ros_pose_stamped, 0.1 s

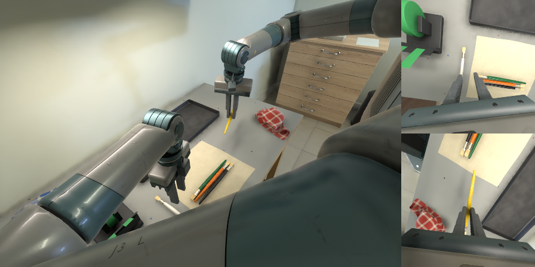R 506 -142 891, 4 -9 -99, 95 32 1, 12. L 454 247 863, 1 0 -100, 29 -96 0, 35. Base. Camera 194 431 1378, 48 -56 -67, -79 -61 -5
right_pose: {position: {x: 0.5061, y: -0.1419, z: 0.8909}, orientation: {x: 0.584, y: 0.810, z: -0.027, w: 0.044}}
right_gripper: {position: 0.0120}
left_pose: {position: {x: 0.4539, y: 0.2468, z: 0.8633}, orientation: {x: -0.990, y: -0.144, z: -0.004, w: 0.002}}
left_gripper: {position: 0.0347}
base: {forward: 0.0000, left: 0.0000, turn_left: 0.000}

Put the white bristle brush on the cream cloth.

right_pose: {position: {x: 0.4642, y: -0.1162, z: 0.8921}, orientation: {x: 0.659, y: 0.750, z: -0.032, w: 0.037}}
right_gripper: {position: 0.0081}
left_pose: {position: {x: 0.4561, y: 0.2661, z: 0.8373}, orientation: {x: -0.999, y: -0.049, z: -0.003, w: 0.001}}
left_gripper: {position: 0.0377}
base: {forward: -0.0001, left: 0.0000, turn_left: 0.000}
